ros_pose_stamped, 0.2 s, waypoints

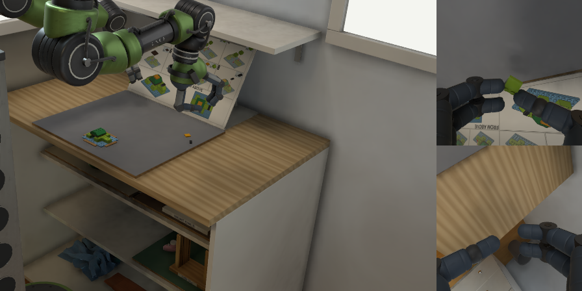R 401 -249 196, 45 -21 -87, 78 -37 50, 20, tips 0 -19 129, 12 18 131, -12 18 131. L 577 179 90, 21 -36 -91, 55 81 -19, 9, tips 0 13 129, 12 -14 131, -12 -12 130. Base. Camera -642 -1063 779, 71 53 -46, 62 -78 8
right_pose: {position: {x: 0.4005, y: -0.2494, z: 0.1957}, orientation: {x: 0.815, y: 0.518, z: 0.141, w: 0.217}}
right_gripper: {position: 0.0195}
right_thumb: {thumb_x: 0.0000, thumb_y: -0.0189, thumb_z: 0.1291}
right_index: {index_x: 0.0115, index_y: 0.0177, index_z: 0.1306}
right_middle: {middle_x: -0.0115, middle_y: 0.0178, middle_z: 0.1306}
left_pose: {position: {x: 0.5769, y: 0.1791, z: 0.0897}, orientation: {x: 0.271, y: 0.939, z: -0.147, w: 0.152}}
left_gripper: {position: 0.0090}
left_thumb: {thumb_x: 0.0000, thumb_y: 0.0134, thumb_z: 0.1291}
left_index: {index_x: 0.0115, index_y: -0.0136, index_z: 0.1309}
left_middle: {middle_x: -0.0115, middle_y: -0.0118, middle_z: 0.1297}
base: {forward: 0.0000, left: 0.0000, turn_left: 0.000}

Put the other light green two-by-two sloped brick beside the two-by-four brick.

right_pose: {position: {x: 0.4000, y: -0.2496, z: 0.1960}, orientation: {x: 0.815, y: 0.518, z: 0.141, w: 0.217}}
right_thumb: {thumb_x: 0.0000, thumb_y: -0.0191, thumb_z: 0.1292}
right_index: {index_x: 0.0115, index_y: 0.0178, index_z: 0.1302}
right_middle: {middle_x: -0.0115, middle_y: 0.0181, middle_z: 0.1304}
left_pose: {position: {x: 0.5481, y: 0.1650, z: 0.0878}, orientation: {x: 0.153, y: 0.972, z: -0.100, w: 0.147}}
left_gripper: {position: 0.0060}
left_thumb: {thumb_x: 0.0000, thumb_y: 0.0120, thumb_z: 0.1280}
left_index: {index_x: 0.0115, index_y: -0.0108, index_z: 0.1297}
left_middle: {middle_x: -0.0115, middle_y: -0.0120, middle_z: 0.1298}
